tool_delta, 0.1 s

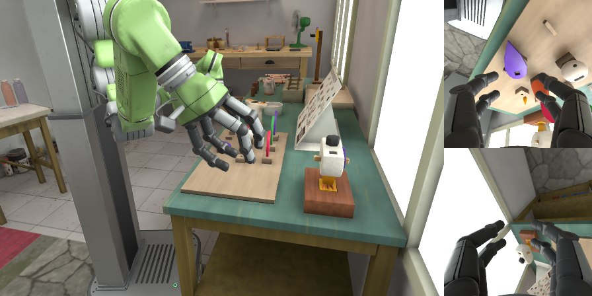R 20 216 452, 57 82 -3, -68 49 54, 44, tips 19 -30 147, 18 30 146, -18 30 146, -18 -30 147. L -11 397 1039, 13 93 -35, 93 1 37, 66, tips 18 41 147, 18 -41 146, -18 -41 146, -18 41 146. Base. Camera 490, -2 41 91, 100 4 0

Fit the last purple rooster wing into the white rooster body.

R500500500500500500501t500500500i500500500m500500500r500500500 L499496517500500505501t500501500i500501500m500501500r500500500 B500500500
